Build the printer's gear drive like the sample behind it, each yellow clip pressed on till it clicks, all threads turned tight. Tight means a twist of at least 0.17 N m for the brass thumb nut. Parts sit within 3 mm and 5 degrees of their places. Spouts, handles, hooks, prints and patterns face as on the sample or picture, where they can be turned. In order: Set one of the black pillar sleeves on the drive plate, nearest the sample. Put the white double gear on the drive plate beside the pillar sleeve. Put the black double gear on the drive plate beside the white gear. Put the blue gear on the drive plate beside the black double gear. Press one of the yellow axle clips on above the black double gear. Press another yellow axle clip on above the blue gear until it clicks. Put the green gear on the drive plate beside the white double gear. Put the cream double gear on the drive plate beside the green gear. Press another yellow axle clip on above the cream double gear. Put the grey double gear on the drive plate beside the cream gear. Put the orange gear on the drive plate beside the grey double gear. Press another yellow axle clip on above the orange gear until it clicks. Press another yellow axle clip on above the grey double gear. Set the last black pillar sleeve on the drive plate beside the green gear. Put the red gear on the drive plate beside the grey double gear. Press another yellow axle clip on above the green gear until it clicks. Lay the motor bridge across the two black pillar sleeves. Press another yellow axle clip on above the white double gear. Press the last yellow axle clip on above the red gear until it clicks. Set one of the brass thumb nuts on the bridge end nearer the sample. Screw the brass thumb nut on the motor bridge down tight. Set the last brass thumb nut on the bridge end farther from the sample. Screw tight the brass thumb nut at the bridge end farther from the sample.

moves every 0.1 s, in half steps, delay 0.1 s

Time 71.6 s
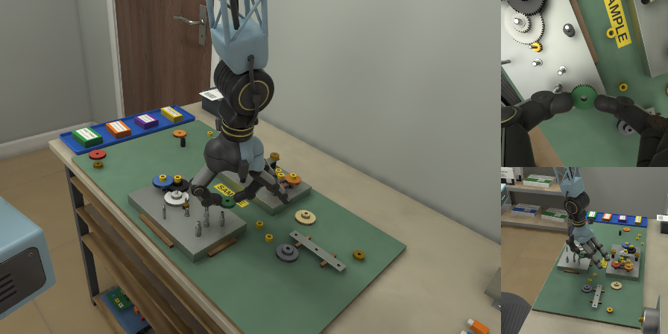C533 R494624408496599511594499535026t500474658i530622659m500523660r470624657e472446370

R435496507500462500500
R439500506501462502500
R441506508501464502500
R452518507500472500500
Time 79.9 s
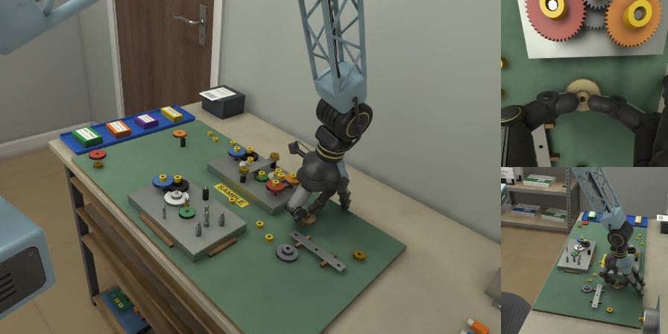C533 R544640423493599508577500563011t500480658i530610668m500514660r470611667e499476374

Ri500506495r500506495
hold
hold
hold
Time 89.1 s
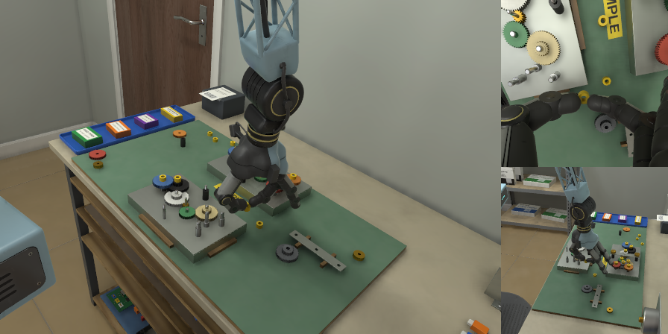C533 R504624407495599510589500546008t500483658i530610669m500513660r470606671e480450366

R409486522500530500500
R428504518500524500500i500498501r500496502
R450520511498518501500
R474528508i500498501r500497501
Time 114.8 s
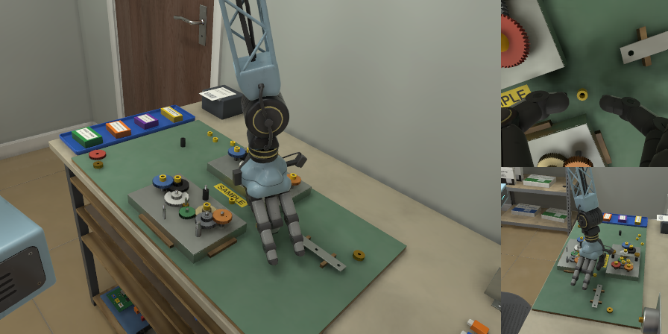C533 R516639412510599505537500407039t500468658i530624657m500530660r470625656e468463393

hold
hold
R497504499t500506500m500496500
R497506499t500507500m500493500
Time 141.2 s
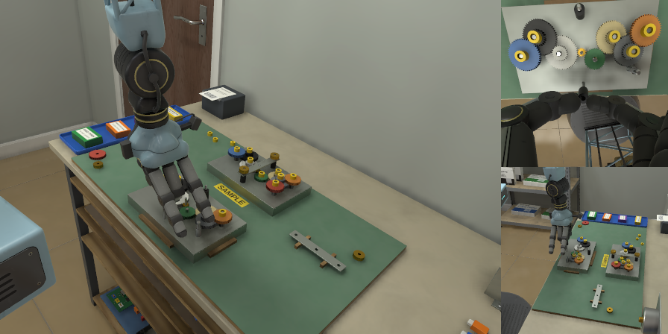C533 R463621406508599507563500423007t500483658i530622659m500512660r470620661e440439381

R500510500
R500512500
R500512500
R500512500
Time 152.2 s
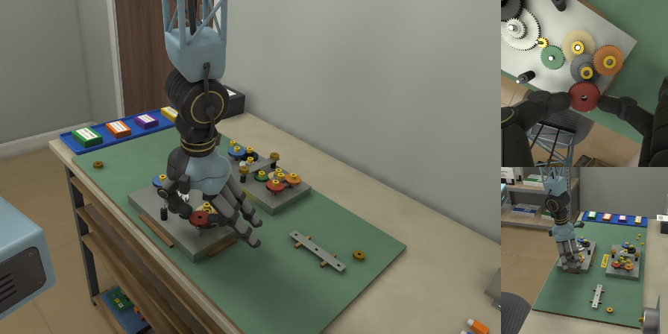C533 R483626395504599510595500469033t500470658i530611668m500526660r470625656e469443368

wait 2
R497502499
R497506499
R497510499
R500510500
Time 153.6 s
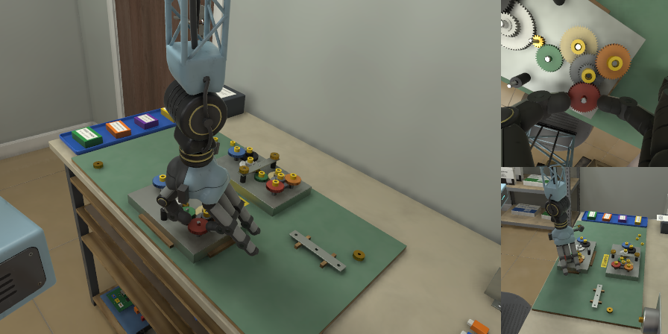C533 R482631395504599510595500469033t500470658i530611668m500526660r470625656e473448371

hold
hold
R500502500t500503499i500501500m500495499r500501499
R501498502t500501500i500498501m500499500r500501500
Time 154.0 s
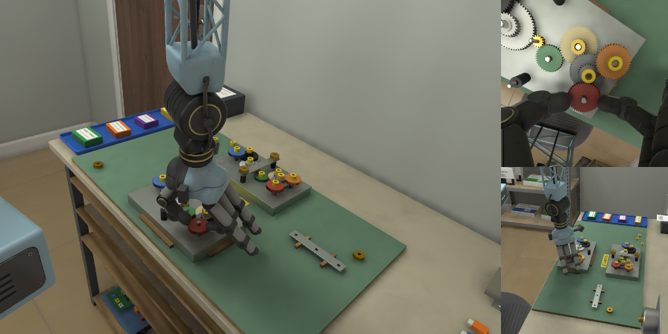C533 R482631395504599510595500469033t500470658i530613667m500526660r470625656e473448371

R499488503501500502500t500499500m500501500
R499478510
R499472532t500498500m500502500
R497472562500502500500t500497500i500505496m500504500r500499500
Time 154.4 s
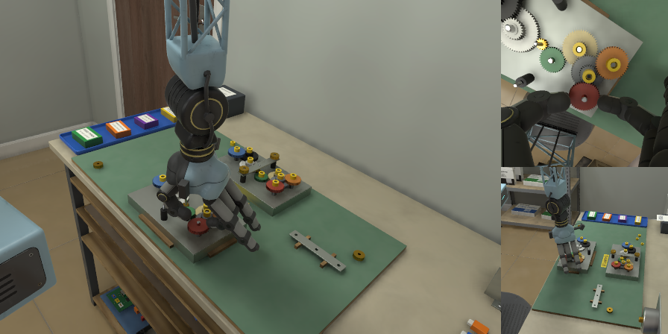C533 R482628396503599511595501468034t500470658i530611668m500527660r470626656e471446369

R496480589i500510493r500499501
R496486603500502500500i500511492
R496492610500504500500i500508493
R495494613i500504496
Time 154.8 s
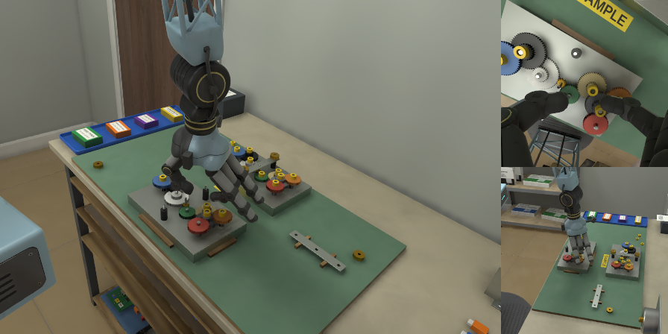C533 R482624415503599511594501467040t500467658i530622660m500530660r470625656e460445377

R494496611500502500500i500504497
R496498610502502499500
R496498610502504499500i500504496
R496500610
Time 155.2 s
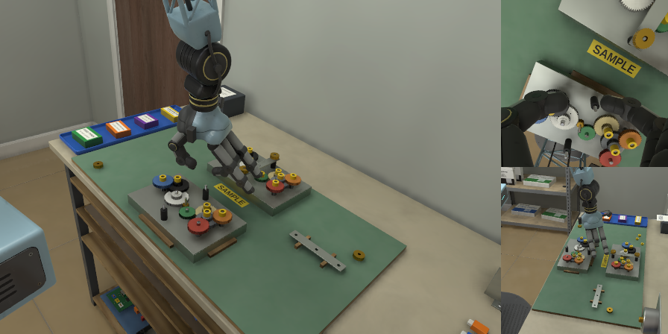C533 R481623438503599510594501465041t500467658i530624658m500531660r470625657e448449390

R496500610500504500500
R496500610
R496500610502504499500
R495502609
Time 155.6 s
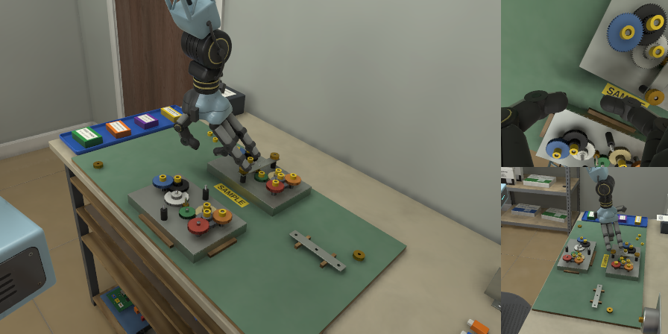C533 R480623461503599510593501462041t500467658i530625657m500531660r470625657e440457402

R495504609502502499500
R498504609502502499500
R498506609502504499500
R496508610502504499500
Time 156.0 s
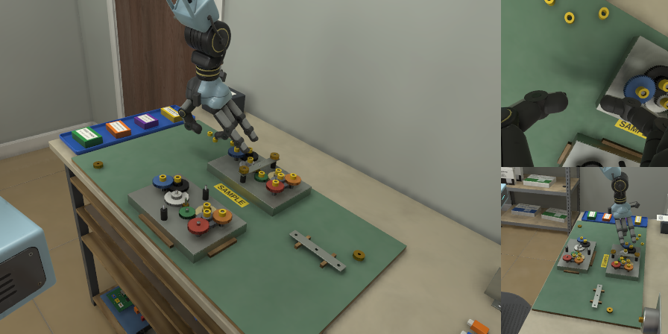C533 R479624484504599510592500460041t500467658i530625657m500531660r470625657e434468412

R495510609
R497514608502502499500
R499520601503504501500
R497530590
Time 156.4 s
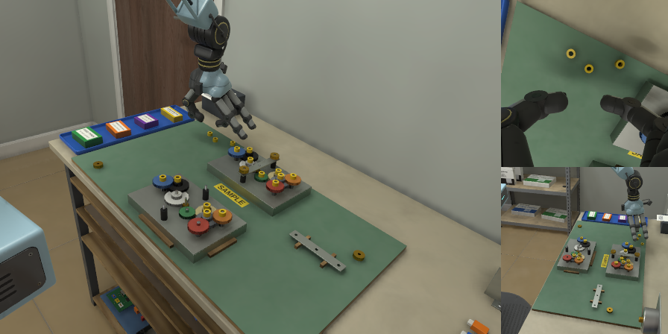C533 R479627507505599509591500458041t500467658i530625657m500531660r470625657e430483421

R498540566
R499546539502502499500
R501542516
R501530504
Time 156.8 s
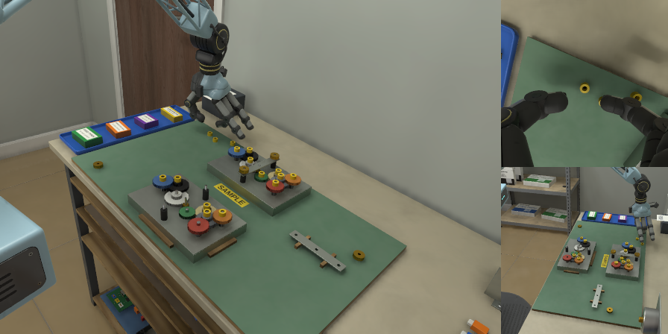C533 R478634518505599509590500457041t500467658i530625657m500531660r470625657e431499428

R500516500
R502508499
hold
hold
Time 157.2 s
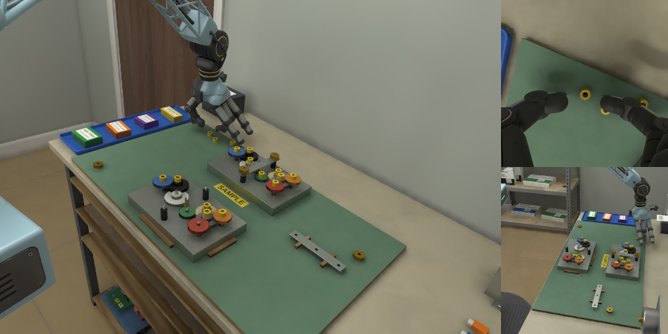C533 R479638519505599510590500456041t500467658i530625657m500531660r470625657e431502429

hold
R499502498t500503500m500498500
R501506497t500506500m500495500
R501510497t500509500m500492500
R502512499t500510500m500490500
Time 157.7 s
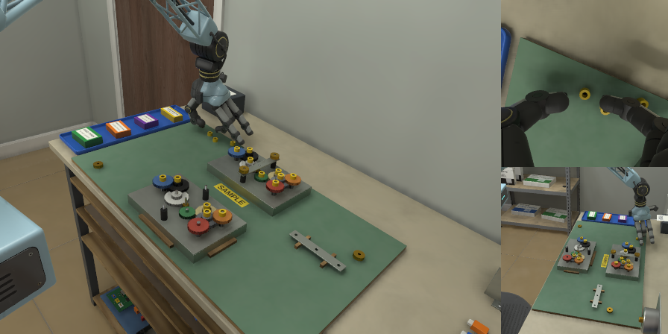C533 R479639519505599510590500456037t500469658i530625657m500529660r470625657e431502429

R502516499t500503498i500498502m500493497r500498501
R502516499t500497500i500500501m500499500r500499500
R500512500t500499500m500499501r500501499
R500504500t500502500m500498501
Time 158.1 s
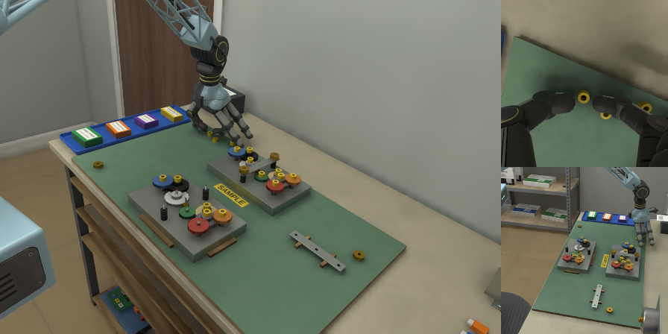C533 R479642519505599510590500456022t500475657i530624657m500520659r470623658e432504430

Rt500505500
Rt500507497i500499500m500490495r500497503
Rt500501500i500501499m500499500r500499500
Rt500503500i500502498m500498501
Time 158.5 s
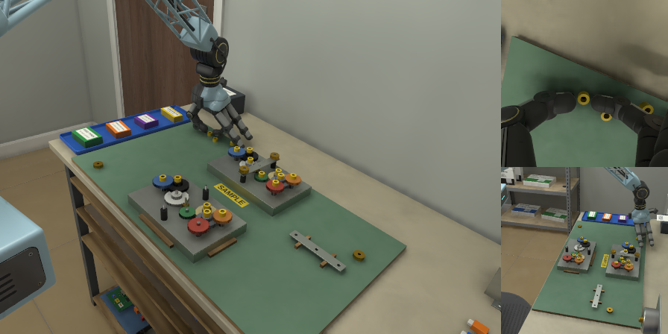C533 R479642519505599510590500456016t500478657i530622659m500517659r470625657e432505430

Rt500503501m500498503
Rt500504500r500502499
Rt500505500m500495500
Rt500501500m500498500
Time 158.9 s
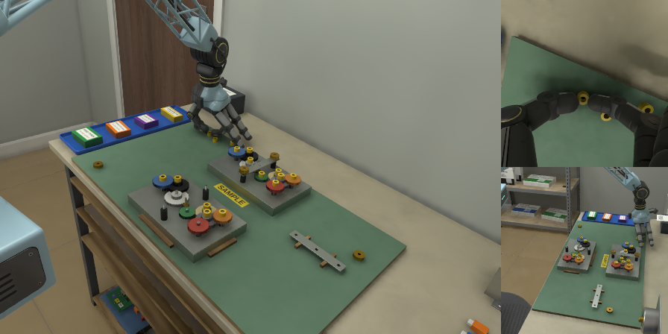C533 R479642519505599510590500456011t500481658i530621660m500514660r470624657e432505430

R500498500t500501499m500496498r500498502
Rt500502498i500500499m500495497r500496504
R500496500t500504498i500498501m500494497r500494505
R500484500i500497502r500494505
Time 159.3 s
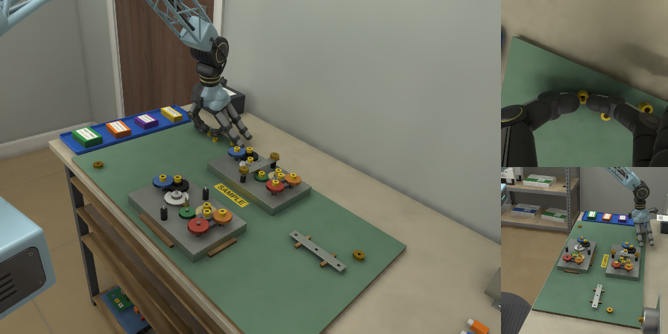C533 R479642519505599510590500456008t500482658i530620661m500512660r470624658e432504430

R501468497t500505498i500498501m500493497r500494505
R500446493500496500500t500505497i500499500m500492496r500492506
R501428483500492500500t500506497i500501500m500491496r500492506
R499424455500482500500i500501499m500490495r500494504
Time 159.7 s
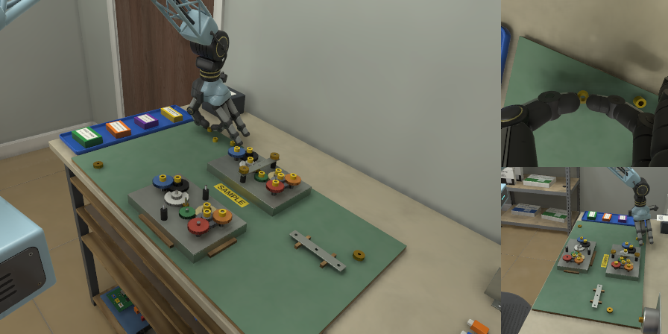C533 R479636518505599510590500457008t500482658i530610669m500512660r470616665e431500428

R498432427500472500500t500507496i500501499r500494504
R497450408500466500500i500496502r500494504
R499466400498462501500i500493504r500493504
R498482398498460501500i500493504
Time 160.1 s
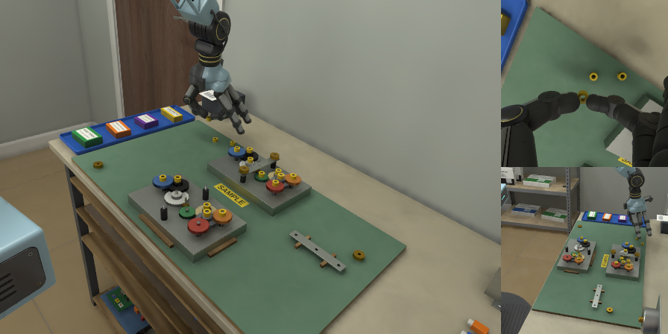C533 R478623505503599512597500474007t500482658i530610669m500512661r470608670e433480419

R499486400498460501500i500493504r500496502
R497490401498462501500i500493503r500496502
R497492401497462499500
R496496400497460499500i500495502r500496502
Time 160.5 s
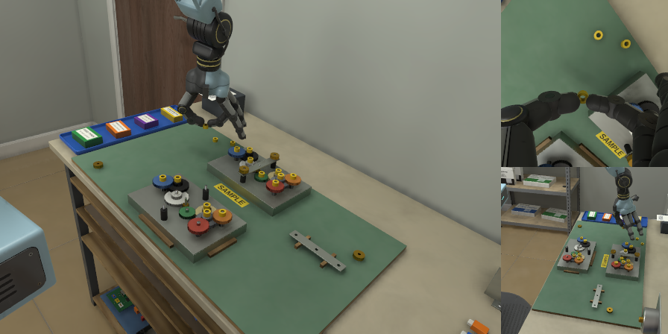C533 R478619484500599512600500502007t500482658i530601674m500512661r470602673e441465408

R496496400498460501500
R499498400498462501500i500497502r500497501
R499500400498462501500
R497500401498460501500r500498501
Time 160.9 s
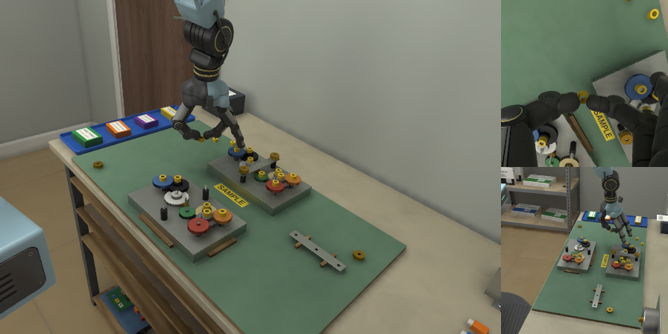C533 R477619463497599511595499531007t500482658i530596676m500512661r470598675e449455396

R499502400498462501500
R499502400500462500500
R497504401500462500500
R497506401498460501500
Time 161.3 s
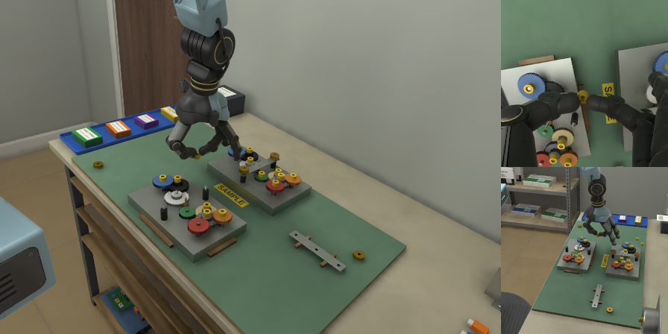C533 R476619443494599510583499556007t500482658i530595677m500512661r470596676e457449385

R497510401498462501500
R498514406498462501500
R498518410498466501500
R498530427498472501500
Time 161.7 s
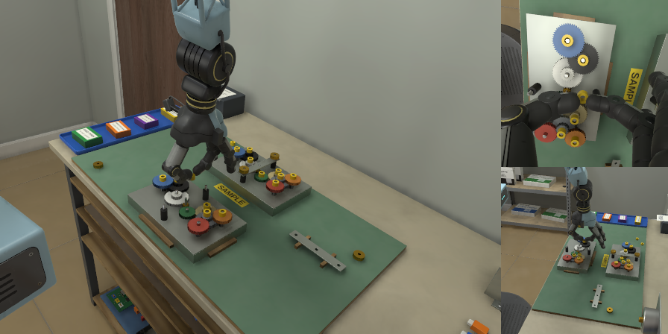C533 R475621422492599508564499577007t500482658i530595677m500512661r470596676e465445374

R498538449500480500500
R500536474
R501528490
R502518499497500499500
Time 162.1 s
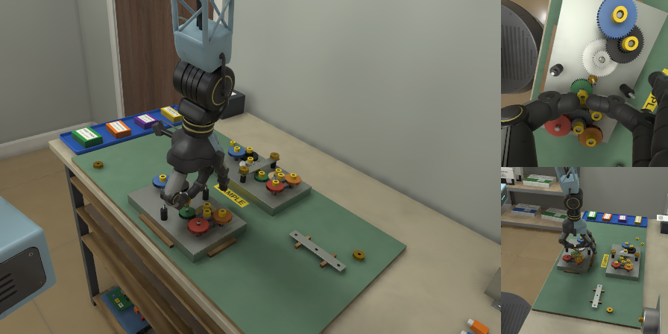C533 R475627411490599507551499586007t500482658i530595677m500512661r470596676e472448372

hold
R498502501
hold
hold
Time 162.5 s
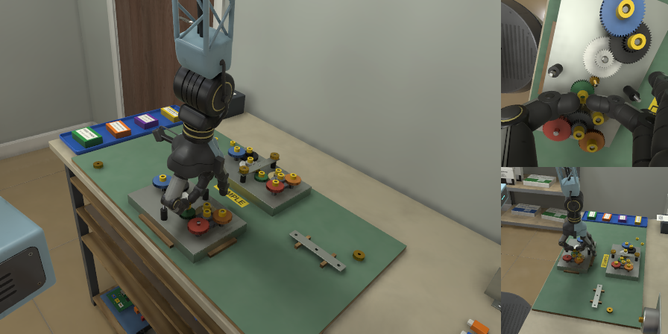C533 R475630411491599505551500586007t500482658i530595677m500512661r470596676e473450374

hold
hold
R502502499
R502504499
R502506499
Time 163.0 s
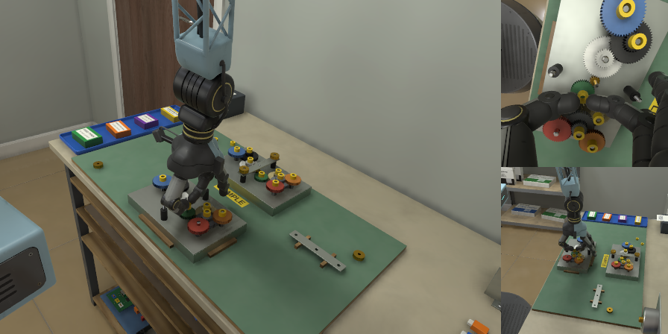C533 R475630411491599505551500586007t500482658i530595677m500512661r470596676e473450375

R500508500
R500510500
R500510500
hold
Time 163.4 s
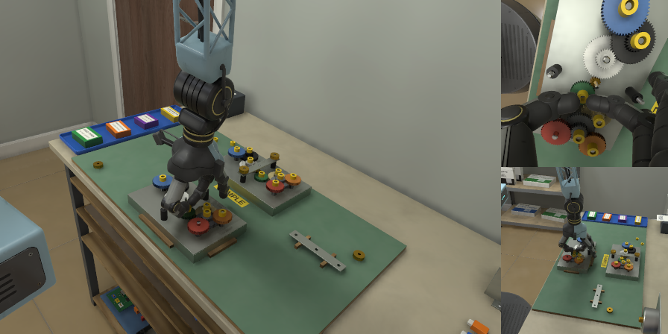C533 R475632411490599505551500586007t500482658i530595677m500512661r470596676e474452375

hold
R500506500t500509495i500502499m500487493r500501499
R500512500t500515491i500504498m500479486r500503498
R503520501t500519488i500503498m500472481
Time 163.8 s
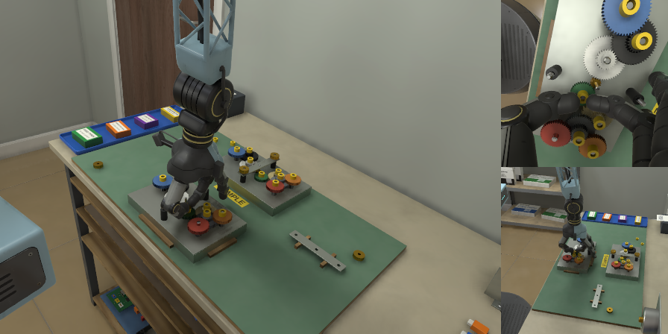C533 R475632411491599505551500586008t500482658i530595676m500512660r470596676e474452376

R503526501i500500499m500471481r500500499
R503530501i500498501m500471480r500498501
R503532501
R503532501
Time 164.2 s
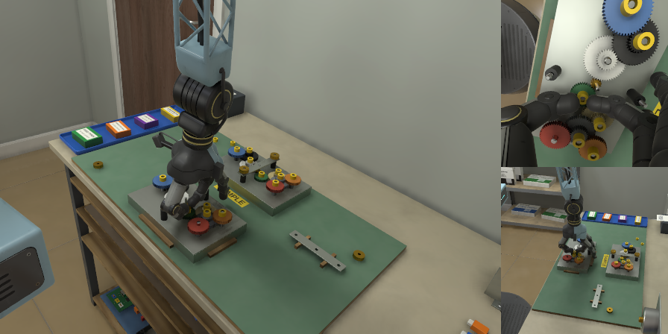C533 R475633411491599505551500586008t500481657i530596675m500513659r470596675e475453377

hold
R503518501
R502506499
R502500499i500499500m500471482r500499501
